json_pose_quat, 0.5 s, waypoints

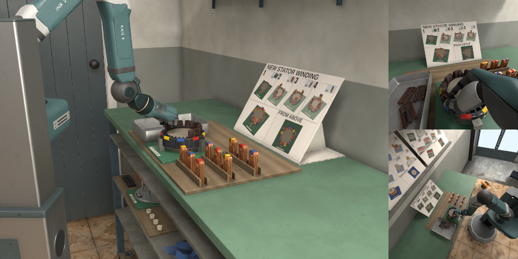R 391 -345 93, 69 -1 -73, -9 -99 -7, 0, tips 17 35 124, 16 56 124, 7 44 66. Base. Camera -871 -470 462, 96 3 -29, 3 -100 -1
{"arm": {"position": [0.391, -0.345, 0.093], "rotation": [0.017, -0.928, 0.055, -0.369], "gripper": 0.000, "thumb": [0.017, 0.035, 0.124], "index": [0.016, 0.056, 0.124], "middle": [0.007, 0.044, 0.066]}, "base": [0.000, 0.000, 0.000]}

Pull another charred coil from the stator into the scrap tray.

{"arm": {"position": [0.392, -0.345, 0.130], "rotation": [0.017, -0.927, 0.054, -0.371], "thumb": [0.020, 0.071, 0.105], "index": [0.022, 0.026, 0.107], "middle": [0.007, 0.045, 0.062]}}
